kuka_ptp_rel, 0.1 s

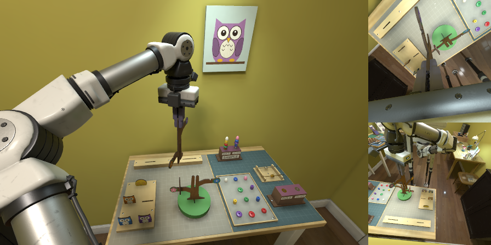R joints -35 119 70 93 60 106 -30, 673 -154 348, 1 0 -100, -61 -79 -1, 4. Torso joints 591. Base. Camera 255 -29 605, 82 -28 -50, -32 -95 0

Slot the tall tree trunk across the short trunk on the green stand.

PTP_REL {A1 0.78, A2 -0.49, A3 -1.27, A4 2.31, A5 -0.59, A6 0.17, A7 -8.76}
GRIP(0.3)
